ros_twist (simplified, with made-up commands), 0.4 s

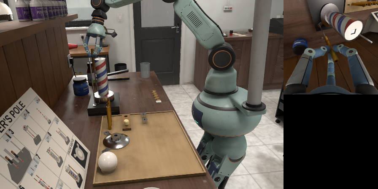R 596 -121 264, 22 30 -93, 55 75 37, 8, tips 0 -11 146, 11 7 147, -10 7 146. Base. Camera 454 982 494, -8 -92 -39, -99 10 -3

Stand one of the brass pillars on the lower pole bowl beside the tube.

twist: {linear: {x: -0.003, y: -0.004, z: -0.117}, angular: {x: 0.34, y: -0.26, z: 0.00}}
gripper: {position: 0.000}
thumb: {thumb_x: 0.000, thumb_y: -0.003, thumb_z: 0.000}
index: {index_x: -0.003, index_y: 0.001, index_z: 0.000}
middle: {middle_x: 0.000, middle_y: 0.000, middle_z: 0.000}
cmd_vel: {linear: {x: 0.000, y: 0.000}, angular: {z: 0.000}}
